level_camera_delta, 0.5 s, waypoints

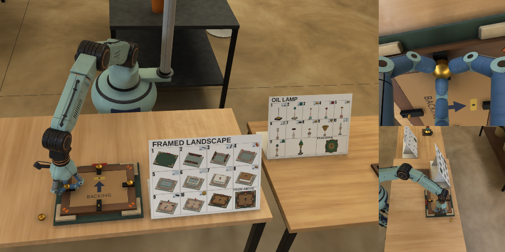R -366 1177 917, 0 100 0, 52 0 86, 19, tips 0 -17 132, 15 10 131, -15 8 131. Base. Camera 1221, 5 67 74, 100 -8 0

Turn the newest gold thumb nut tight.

R500498500500500500486t500502498i496496497m504498498 B500500500
